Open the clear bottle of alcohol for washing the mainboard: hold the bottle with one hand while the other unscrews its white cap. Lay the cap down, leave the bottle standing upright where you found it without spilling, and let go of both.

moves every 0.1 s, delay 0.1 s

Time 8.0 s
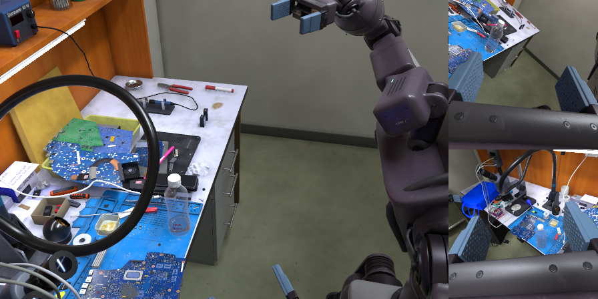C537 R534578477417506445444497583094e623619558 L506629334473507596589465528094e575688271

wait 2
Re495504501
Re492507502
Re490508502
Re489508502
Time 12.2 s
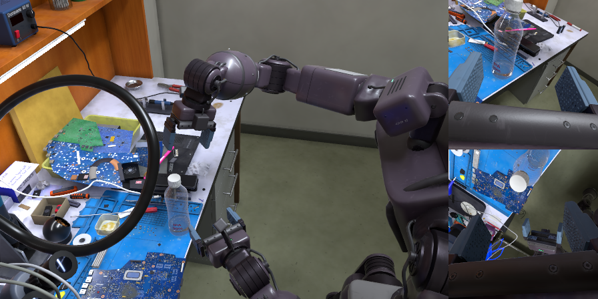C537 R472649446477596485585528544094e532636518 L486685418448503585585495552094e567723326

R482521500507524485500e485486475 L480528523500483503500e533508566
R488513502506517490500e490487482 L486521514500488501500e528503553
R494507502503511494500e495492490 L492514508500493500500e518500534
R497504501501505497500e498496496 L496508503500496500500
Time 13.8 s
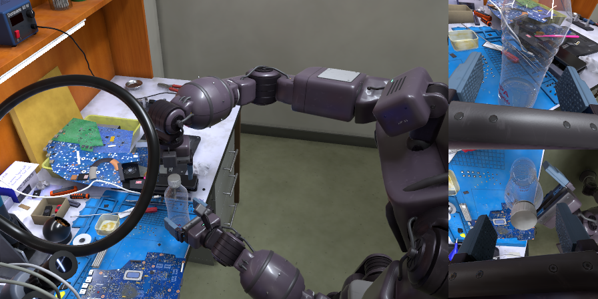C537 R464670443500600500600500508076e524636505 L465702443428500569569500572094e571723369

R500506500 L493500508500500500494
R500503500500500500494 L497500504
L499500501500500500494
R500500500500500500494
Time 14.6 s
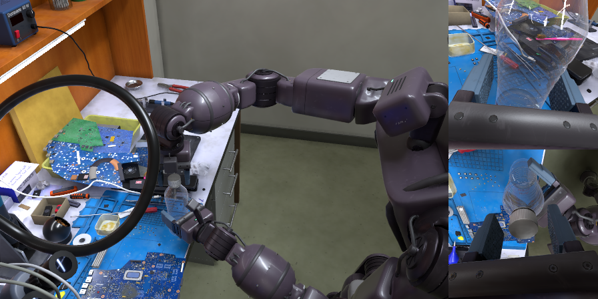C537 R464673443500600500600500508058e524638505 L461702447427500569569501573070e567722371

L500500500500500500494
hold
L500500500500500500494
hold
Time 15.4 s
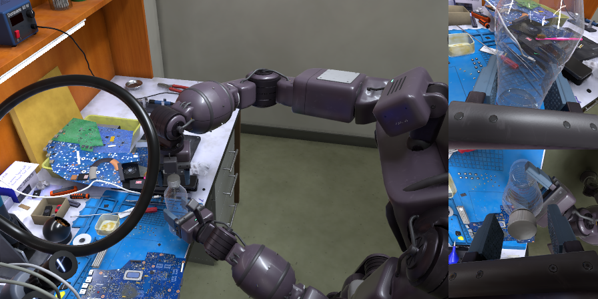C537 R464673443500600500600500508058e524638505 L461702447427500569569501573054e567722372

hold
hold
R499500498 L500500500500500500504
R499501497500500500460
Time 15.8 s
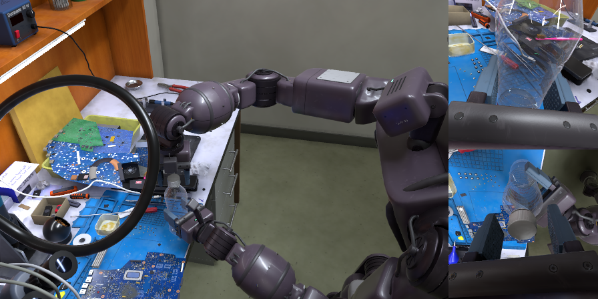C537 R464673443500600500600500508058e524638505 L461702447427500569569501573053e567722372

R499501497500500500460
R500500499500500500460
R500500500
R500500500500500500460
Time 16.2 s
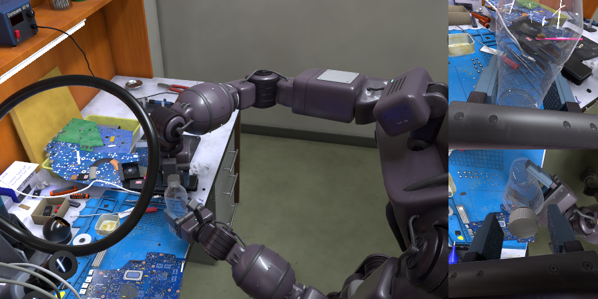C537 R464673442500600500600500508054e524638504 L461702447427500569569501573053e567722372

R500500500500500500461
hold
hold
R500500500500499500500
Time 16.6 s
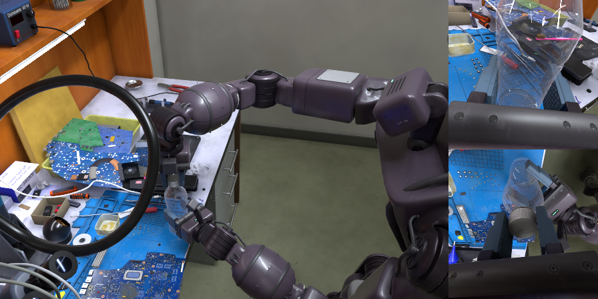C537 R464673442500600500600500508033e524638504 L461702447427500569569501573053e567722372

R500500500500493500500
R500500500500485500500
R500500500500473500500
R500500500500464499500
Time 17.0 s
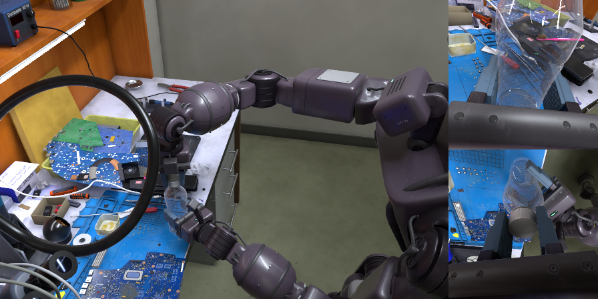C537 R464673442500600500599500517033e524638504 L461702447426500568568501574053e567722373

R500500500500456499500
R500500500500450499500
R500500501500447499500
R500500501500448499500 L500500500500500500500
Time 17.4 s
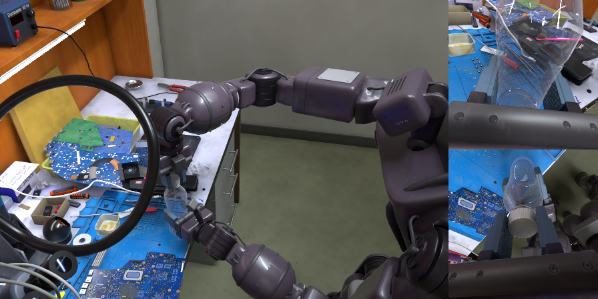C537 R464673442500600500571500571033e524637504 L461702447427500569569500573053e567722372

R500500501500448499500
R500500500500448499500
R500500500500448499500
R500500500500448500500
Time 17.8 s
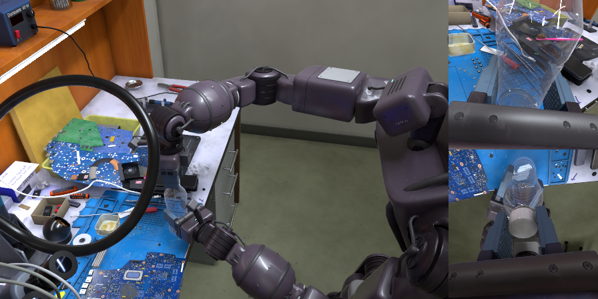C537 R464673442500600500502500600033e524636504 L461702447427500569569500573053e567722372

R500500500500448500500
R500500500500448499500
R499500500500447499500
R500500500500447500500
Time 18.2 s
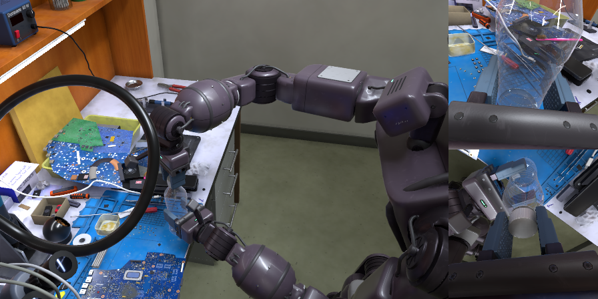C537 R464673442500600500432500573033e524634504 L461702447427500569569500573053e567722372

R500500500500448500500
R500500500500448500500
R500500500500448500500 L500500501
R500500500500448500500
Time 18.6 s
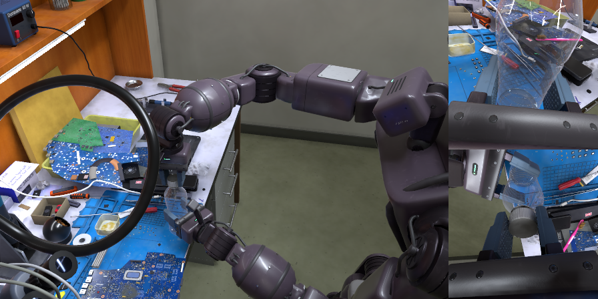C537 R464673442500600500400500505033e524634505 L461702447427500569569500573053e567722372

R500500500500448500500
R500500500500448500500
R500500500500448500500
R500500500500447500500
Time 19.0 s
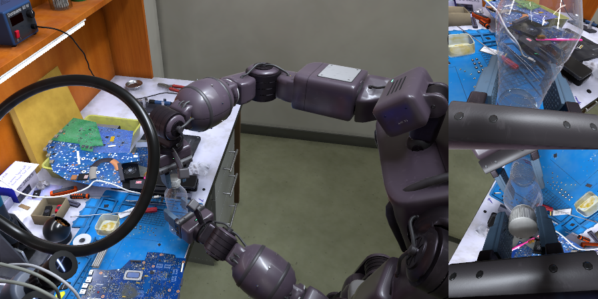C537 R464673442500600500425500434033e524633505 L461702447427499569569501573053e567722371

R499500500500447500500
R500500500500449499500
R500500500500454500500
R500499499500460500500
